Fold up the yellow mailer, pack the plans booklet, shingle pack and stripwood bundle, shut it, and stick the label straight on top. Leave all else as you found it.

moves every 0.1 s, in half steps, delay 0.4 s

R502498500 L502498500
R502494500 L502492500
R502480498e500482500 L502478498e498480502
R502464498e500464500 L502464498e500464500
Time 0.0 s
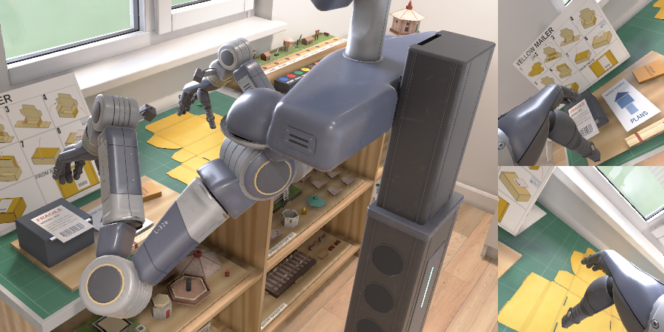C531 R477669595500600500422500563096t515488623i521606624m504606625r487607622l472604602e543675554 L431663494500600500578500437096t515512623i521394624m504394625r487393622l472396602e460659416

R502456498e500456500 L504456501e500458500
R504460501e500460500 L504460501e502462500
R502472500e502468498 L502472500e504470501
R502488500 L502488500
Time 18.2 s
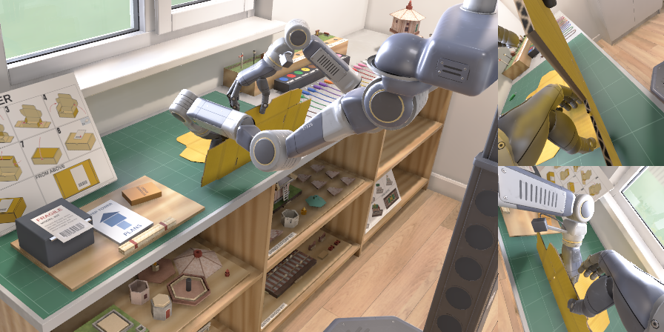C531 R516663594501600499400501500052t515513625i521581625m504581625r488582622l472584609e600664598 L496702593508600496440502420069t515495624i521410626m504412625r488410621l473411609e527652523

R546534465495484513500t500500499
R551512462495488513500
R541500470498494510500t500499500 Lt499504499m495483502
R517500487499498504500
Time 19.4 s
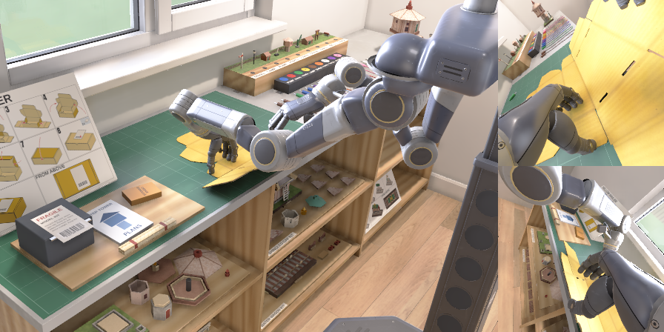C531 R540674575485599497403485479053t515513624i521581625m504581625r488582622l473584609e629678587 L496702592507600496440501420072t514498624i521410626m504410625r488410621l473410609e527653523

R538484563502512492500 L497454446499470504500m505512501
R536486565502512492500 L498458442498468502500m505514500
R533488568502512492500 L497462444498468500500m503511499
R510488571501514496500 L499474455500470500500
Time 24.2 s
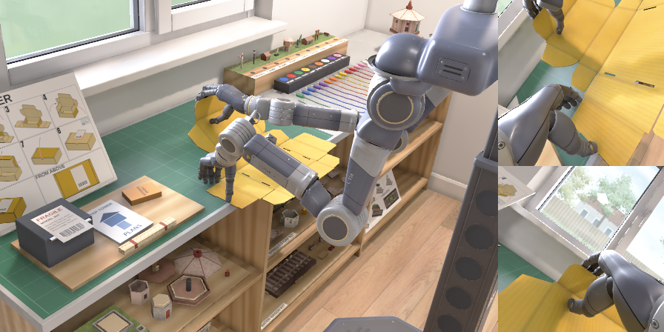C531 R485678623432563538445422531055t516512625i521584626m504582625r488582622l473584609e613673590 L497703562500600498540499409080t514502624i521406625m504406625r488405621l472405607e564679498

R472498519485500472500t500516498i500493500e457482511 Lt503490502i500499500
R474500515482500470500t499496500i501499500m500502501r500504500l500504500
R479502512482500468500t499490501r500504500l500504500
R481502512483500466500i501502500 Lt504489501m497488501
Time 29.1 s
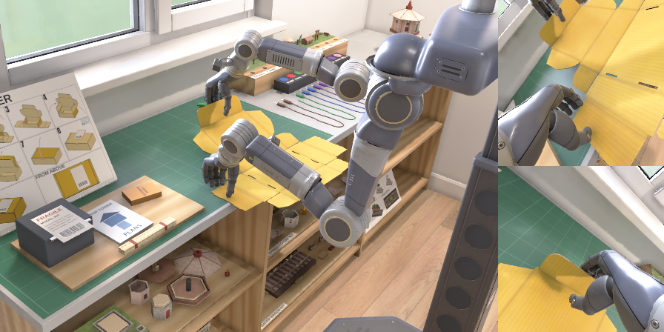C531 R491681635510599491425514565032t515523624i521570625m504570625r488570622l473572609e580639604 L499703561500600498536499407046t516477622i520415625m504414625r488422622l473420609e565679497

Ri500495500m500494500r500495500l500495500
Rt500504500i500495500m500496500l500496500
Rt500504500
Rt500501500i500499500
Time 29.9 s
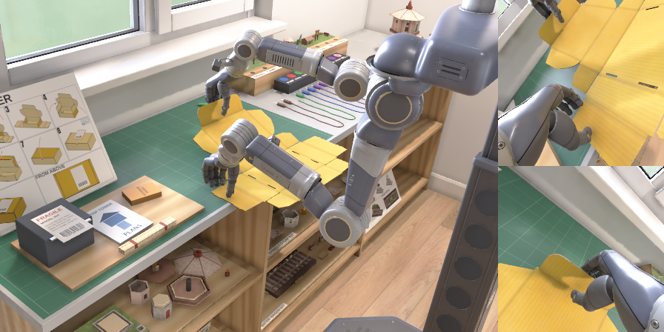C531 R491681635510599491425514564018t515530624i521562625m504562625r488563622l473565609e580639604 L499703561500600498536499407046t516477622i520415625m504414625r488422622l473420609e565679497

Rt499503500i500495500m500494500r500494500l500495500
Rt499504500m500495500r500494500l500495500
Rt500504500i500496500m500495500l500495500
Ri500495500l500496500
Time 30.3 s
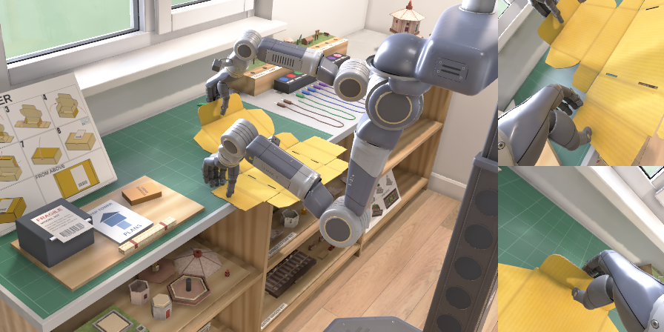C531 R491681635510599491425514564008t516534624i521558625m504556625r488557622l472559609e580639604 L499703561500600498536499407046t516477622i520415625m504414625r488422622l473420609e565679497

Rt501505498i500498499m500498499r500498499l500499500
Rt501512496i500496498m501498498r500497499l501498499
Rt502517493i499494496m501496497r500497498
hold
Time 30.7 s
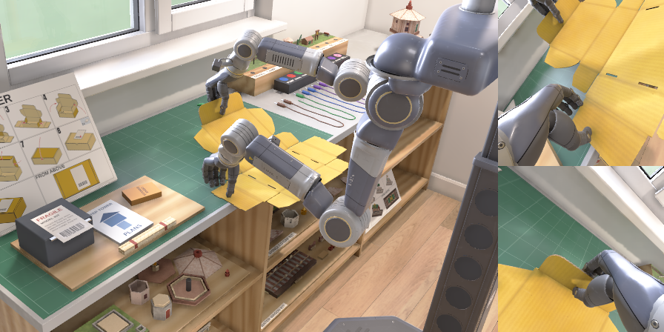C531 R491681635510599491425514564002t515536625i521553626m504552626r488552622l472555610e580639604 L499703561500600498536499407046t516477622i520415625m504414625r488422622l473420609e565679497

Rt502517494m500495498
Ri500494498
hold
Rt501516494
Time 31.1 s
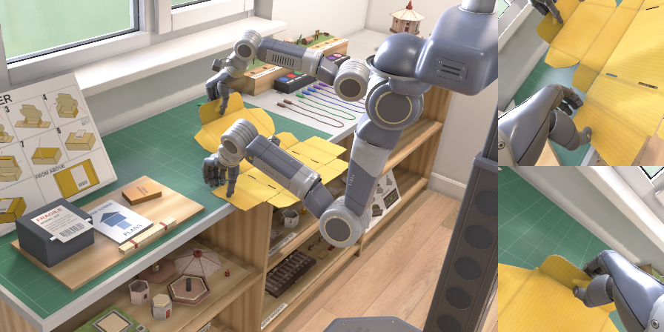C531 R491681635511599491425514564000t515537624i520551624m504551625r487552622l472555609e580639604 L499703561500600498536499407046t516476622i520415625m504414625r488422622l473420609e565679497

L512536492i501503500r500499500l500499500
L512520492t499515502i501500500m500499500r500495500l500496501
L512502492t500516502i501499500r500492500l500492501
L510486492t500523502i502491501m500492500r500485500l500489499
R500494500 L507474495t500518500m500492500l500492498
R496488501503500505500 L502478500500498500500t500509500i501493500r500492500l500493497
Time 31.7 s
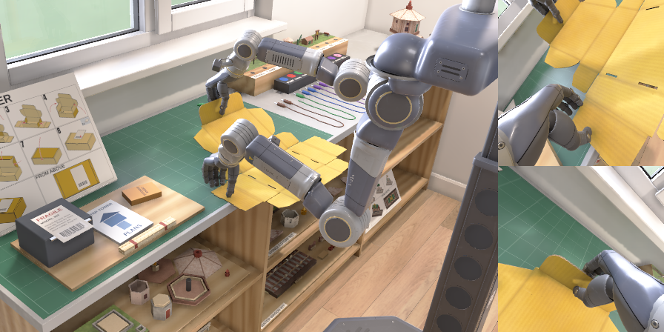C531 R491681635511599491425514564000t515537624i521551624m504551625r487552622l472555609e580639604 L499703561500600498536498407048t515477622i519415625m504414625r488421622l473419609e565679497

R490484500507498508500 L497492504500496500500i500498500
R487484501509496508500 L495500503500496500500
R485482501508496510500 L496500501500496500500i500501500
R487482501506496509500 L496500501500494500500
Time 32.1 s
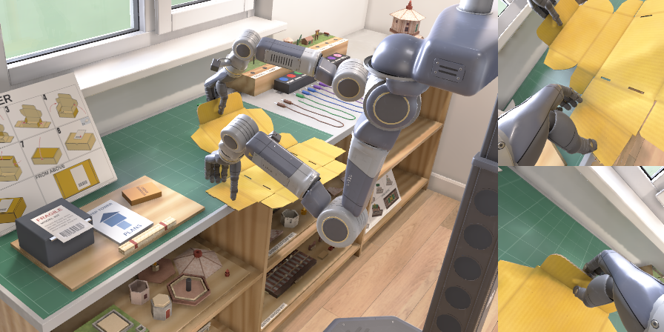C531 R490680635509599491424513564000t515538624i521552625m504551625r487551621l473554609e580639604 L500699560502600497536497407080t515501624i521406626m504406625r488406622l473410609e564679497

R490484500505496507500 L496500501
R496490501 L500500502500498502500
R500496500502500500500
hold
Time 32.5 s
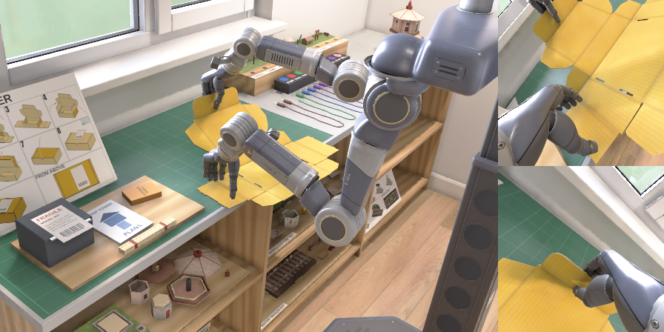C531 R485676636502600498422503562000t515538624i521552625m504551625r487551621l473553609e580639603 L499699560502600497540496408080t515501624i521406625m504406625r488406622l473408608e564679498

hold
hold
hold
R506500501 L502500498
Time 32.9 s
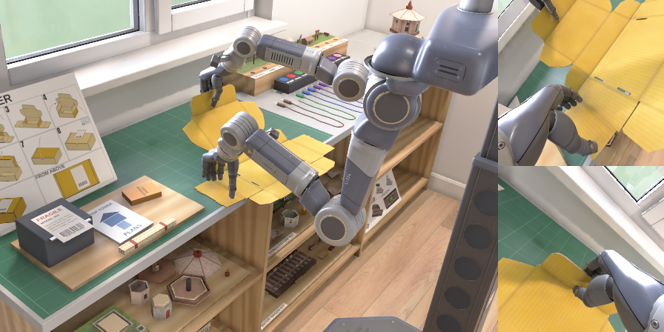C531 R485675636502600499421502562000t515538624i521552625m504551625r487551621l473553609e580639603 L499699561501600497541496409080t515501624i521406625m504406625r488406622l473408608e564679498

R508500502
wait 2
R502500498 L500500498
R501500494500496500500 L499500496502500500500
R498498489500490500500 L497498495504498501500
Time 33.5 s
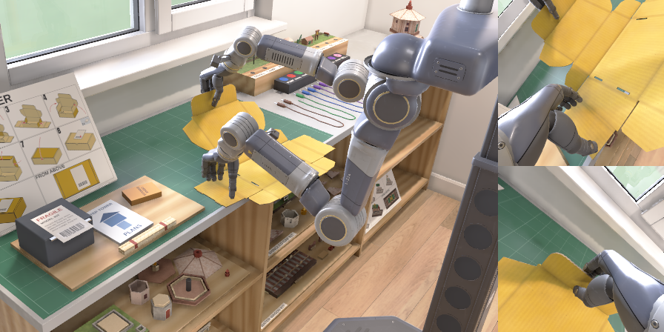C531 R485675636502600499421502562000t515538624i521552625m504551625r487551621l473553609e581639604 L499700560501600497541496409080t515501624i521406625m504406625r488406622l473408608e564679498

R497498487500488502500 L495496495506498501500
R499498487500490502500 L495494493
R502500492500494500500 L497496495502500502500
Rt500515495m501495497r501500500
hold
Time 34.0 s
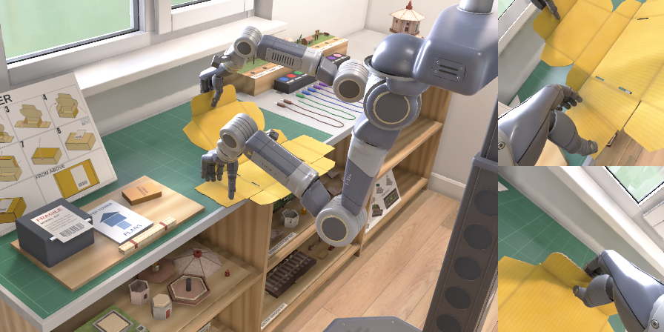C531 R484675634501600499418502557000t515538624i521552625m504551625r487551621l473553609e581640603 L498699560501600499541499409080t515501624i521406625m504406625r488406622l473408608e564679497

R502498500
hold
R502498498502498500500
R499498496502496500500 L499500496
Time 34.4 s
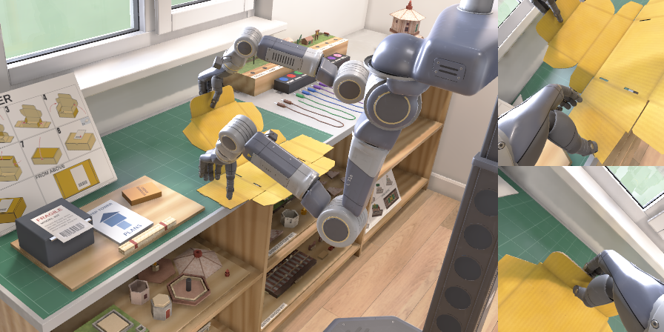C531 R484675634502600499416502555000t515539624i521553625m505551625r488551621l473553609e581640603 L497699559500600500541500409080t515501624i521406625m504406625r488406622l473408608e565679497

R495498493500492500500 L496500491
R496498491500490500500 L494500489
R496500491500492500500 L494504491
L497516495
L500528498
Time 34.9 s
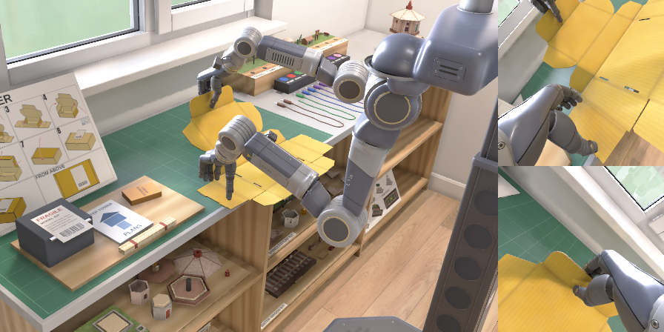C531 R483675633502600499415502552000t515539624i521553625m505551625r488551621l473553609e580639603 L496699558500600500541500409080t515501624i521406625m504406625r488406622l473408608e565679497

L502532500
L504530499
R502500500500498500500 L505532497m500498501
hold
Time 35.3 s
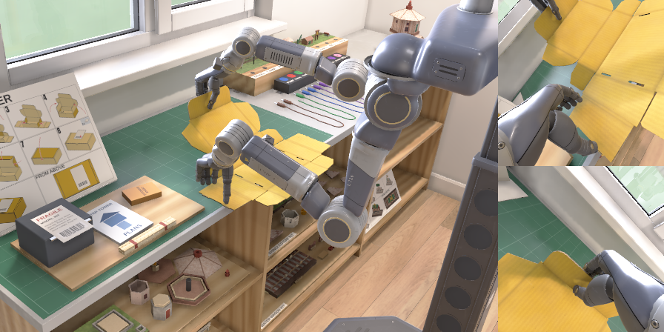C531 R482676632502600499413502549000t515539624i521553625m505551625r488551621l473553609e580639603 L495703557500600500541500409079t515501624i521406625m504406625r488406622l473408608e566679497

R498502502500500500500 Lt500498501
Lm500497502
Rt499510496i500493497m500496498 Lt500497501m499496502
Rt500504499i500498499m500499499
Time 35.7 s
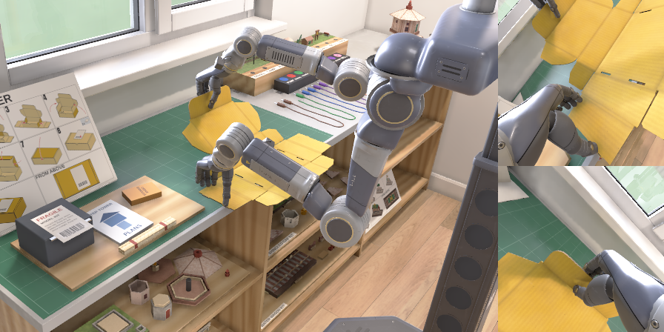C531 R483675631501600499412502548000t516539624i521553625m505551625r488551621l473553609e580638603 L495703557499600501541501409080t515502624i521406625m504408624r488406622l473408608e565679497

Rt500499500i500501500m500501500r500501500l500501500 Lt500496501m499495502
Rt500498500i500502500m500502500r500503500l500502500 Lt500496500m499494502
Rt500497500i500503500m500503500r500504500l500504500 Lt500495500
Rr500503500 Lm499493502
Rt500499500
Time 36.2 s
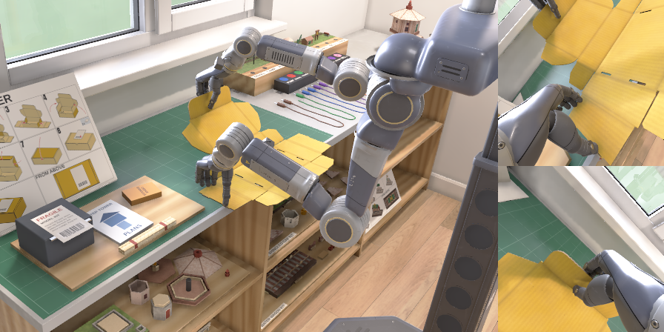C531 R483675632501600499412502548001t516538624i521555625m504552625r488551621l473554609e580638603 L495703557499600501541501409080t515502624i521406625m504408625r488406622l473408608e565679497

Rt500501500m500503500r500503500l500503500 Lt500495501m499493502
Rt499497500i500504500m500507500r500507500l500507500 Lt500494501m499492502
Rt499496500i500505500r499507500
Lm498491502
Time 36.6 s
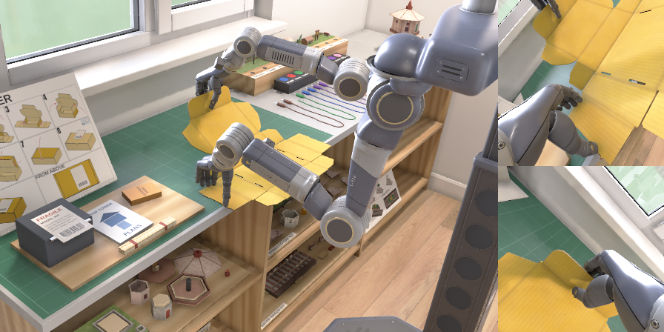C531 R483675632501600499412502548005t516535624i521557625m504555625r488555621l473557609e580638603 L495703557498600501541502409080t515502624i521406625m504408625r488406622l473408608e566679497

Lt500494501
Rt500496500i500504500m500504500r500504501l499504500
Rt500495500i500504500m500504500r500505501l500505500 Lt500493501m498491501
Lm498490501
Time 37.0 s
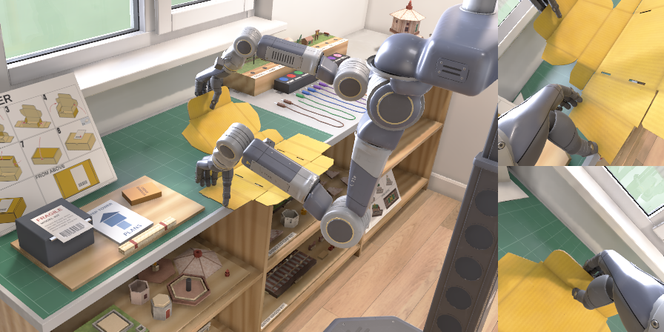C531 R483675632501600499412502548014t515532624i521561625m504561625r488562621l473564609e580638603 L495703557498600501541502409080t515502624i521406625m504407625r488406622l473408608e566679497

Rr500502500
Rt500496500i500504500m500504500r500504500l500504500
R498502500i500504500m500505500 Lm498490501
R498504500t500496500i500504500r500504500l499504500 Lt500493501m498489501
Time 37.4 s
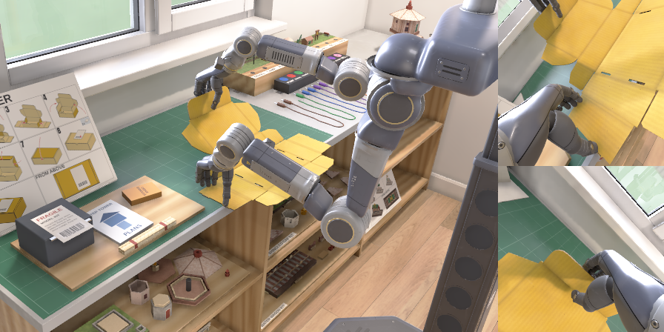C531 R483675632501600499412502548022t515528624i521565625m504565625r487566622l473568609e580638603 L495703557498600501541502409080t515501624i521406625m504407625r488406622l473408608e566679497

R500512500t500494500i500505500m500506500r500505500l500505500
R500518500502502502500t500496500m500504500
R500520500t500493500i500507500m500507500r500507500l500506500
R502520500502500502500t500496500i500504500m500503500r500504500l500503500 Lm498489501
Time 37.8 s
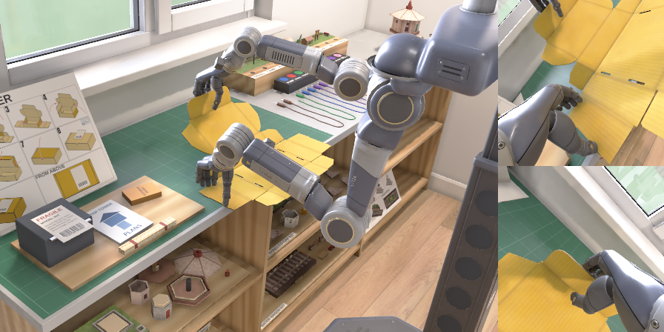C531 R483675632501600499412502548030t515524624i521569625m504570625r487570622l473572609e580638603 L495703557498600501541502409079t515501624i521406625m504407625r488406622l473408608e566679497

R500520500502500502500t500492500i500508500m500507500r500508500l500507500
R500520500502502502500l500506500 Lm498488501
R500514500
hold
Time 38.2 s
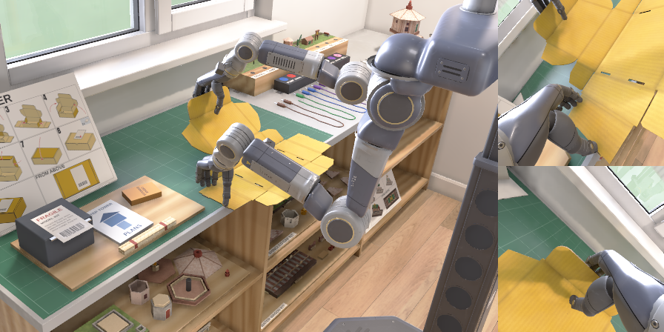C531 R483679632499600500413499549043t515518624i521576625m504576625r487577622l473578609e581642602 L495703557498600501541502409079t515501624i521406625m504407625r488406622l473408608e566679497

hold
Lt500493501m498488500
hold
hold
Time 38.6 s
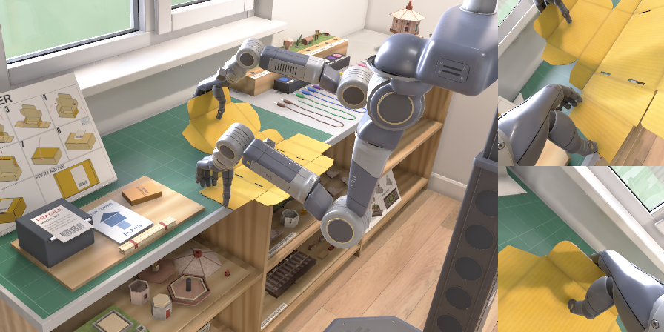C531 R484682632498600501413498550054t514512624i521582625m504581625r487583622l473584609e583644602 L495703557498600501541502409079t515501624i521406625m504406625r488406622l473408608e566679497

R496502499
R494502501
R494502501 Lm499490501
hold
hold
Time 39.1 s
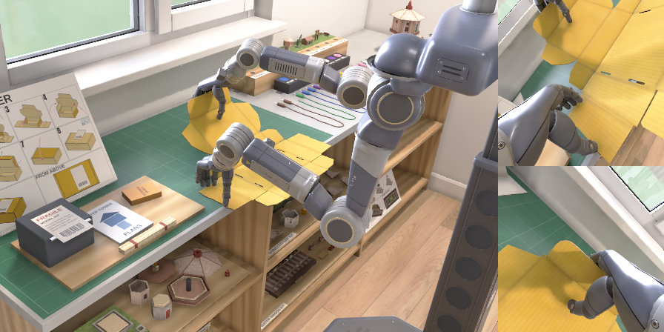C531 R483682632498600501413498550054t514512624i521582625m504581625r487583622l473584609e582643602 L495703557499600501541501409080t515500624i521406625m504404625r488406622l473407608e566679497

R500502500498498498500 Lm499491501
R509496494494492489500
R519490488490488480500
R526492481491490484500
R532492476t501499500i500501500m500501500l500501500 Lm499492501
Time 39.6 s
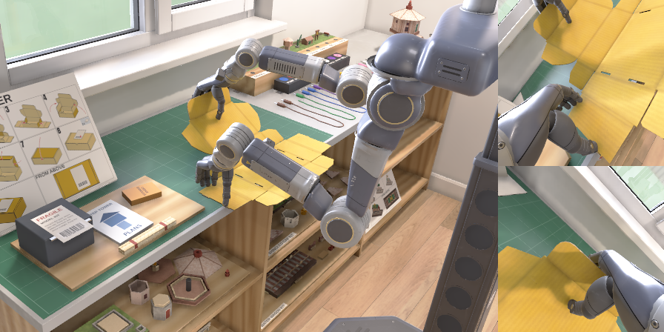C531 R483682632499600500413499549054t514512624i521582625m504581625r487583622l473584609e582643602 L495703557499600501542501409080t515500624i521406625m504404625r488406622l473407608e566679497

R536484475498498500500
R538468475500496502500t500497500i500503500m500503500r500503500l500503500
R548458473499492506500m500503500
R559456471498486510500t500496500i499503500m500504500r500504500l500503500
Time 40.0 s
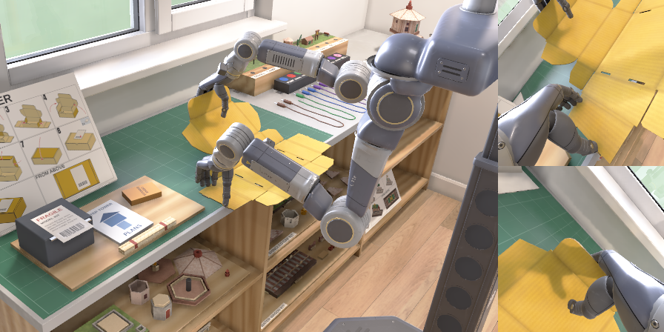C531 R488680628509600495410510543054t514512624i521582625m504581625r487583622l473584609e582643602 L495703557499600501542501409080t515501624i521406625m504405625r488406622l473407608e566679497

R560466478500484510500t500495500i499505500m500505500r500505500l500503500 Lm499493501
R558478486500482510500t500496500m500503500r500503500
R555486489500480510500t500493500i500508500m500507500r500507500l500505499
R555490493502480511500t500497500i500504500m500503500r500503500l500503499
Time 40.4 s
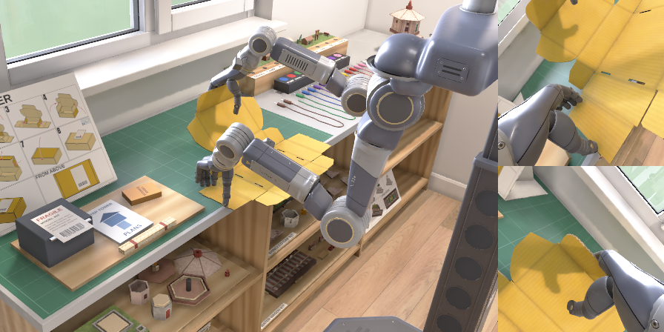C531 R500671621504600495407505537061t515509624i521586625m504585625r487585622l473588609e590654601 L495703557499600501542501409080t515501624i521406625m504405625r488406622l473407608e566679497

R553492493502480511500t500492500i500509500m500508500r500508499l500507497
R553496493500480510500t500496500i500504500m500503500r500503499l500503499
R552500495498480510500t500491500i501509499m500509500r500509500l499508496 Lm499494502
R554504495498480510500t500496500i501503500m500504500r500504500l499504498
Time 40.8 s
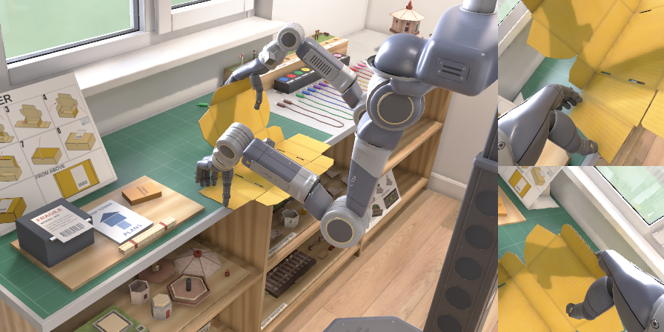C531 R513666619495600497403496523075t515503624i521595625m504591625r487592622l473593608e600663601 L495703557499600501542501409080t515501624i521406625m504405625r488406622l473407608e566679497

R560510494500478510500t500491499i500505499m500509500r500507500l499507496
R566516495500472508500t500495499i500502499r500505500
R571522494501468506500t500494498i500504498m500507499r500507500l500505497 Lm499494501
R571530494501466506500t500497500i500502499l500506497
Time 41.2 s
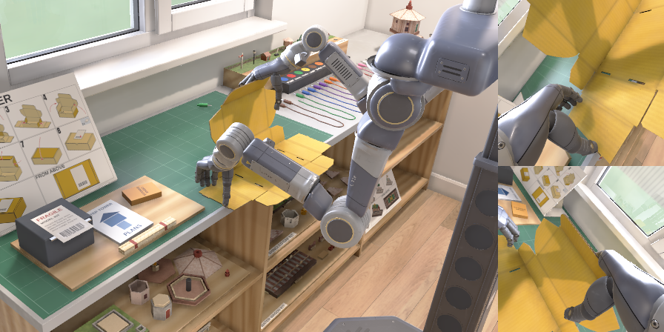C531 R525665617487599495401487508093t515495624i521606624m504599625r487600622l472597606e610669599 L495703557498600501541502409080t515501624i521406625m504405625r488406622l473406608e566679497

R568538498501464504500t500496499i500502499m500504499r500504499l500504498
R559544502504464503500l499504498
R539554510507464497500i500499501l499504498
R519566516508464491500i500498501 Lm500495501
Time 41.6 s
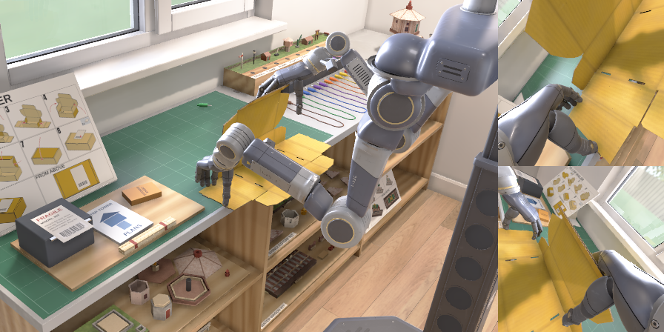C531 R539669616482598493402481488096t515489623i521610622m504606625r487606622l473599605e622675596 L495703557498600501542502409080t515501624i521406625m504405626r488406622l473406607e566679497

R498570520511466488500i500496502
R483570523511468486500i500495502
R473564523512470482500i501494503
R468560518515474479500i501492504 Lt499495500m500498500
